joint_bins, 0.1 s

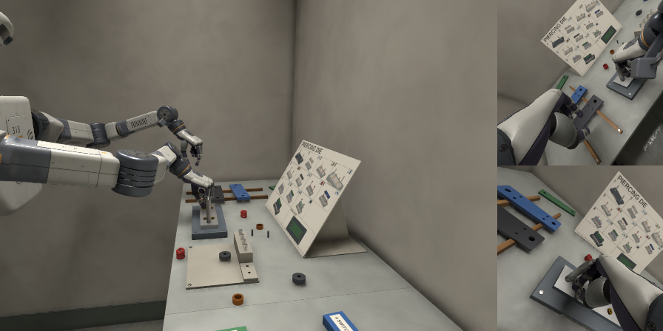R joints 75 -8 -89 68 34 -84 88, 603 150 831, 7 0 -100, 99 -14 7, 0, tips 9 41 122, 21 45 124, 6 44 66, -10 42 59, -22 41 53. L joints 58 63 -44 94 80 -71 -6, 593 359 943, 0 0 -100, -88 47 0, 11, tips 15 -28 124, 15 -66 125, 6 -43 74, -10 -40 66, -21 -39 59. Torso joints 621. Base. Camera 431 -903 1209, 30 93 -22, 95 -31 0

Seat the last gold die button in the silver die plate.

129 128 129 129 129 127 128 1 128 128 128 128 128 128 128 129 127 128 128 128 128 128 128 128 128 128 128 128 128 128 29 128 128 128 128 128 128 128 128 128 128 128 128 128 128 128 128 128 128 128
